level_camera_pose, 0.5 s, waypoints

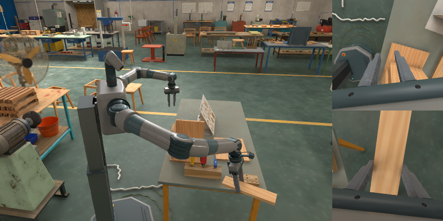R 401 944 972, 22 97 -12, -51 1 -86, 70. L 40 864 1893, 0 100 0, 97 0 24, 36. Base. Camera 1220, -1 44 90, 100 1 0
R600736493522597488449501414070 L510716723500600500597500524036 B500500500

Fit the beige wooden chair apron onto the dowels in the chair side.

R600736493523597487449501414059 L510716724500600500597500524036 B468452415
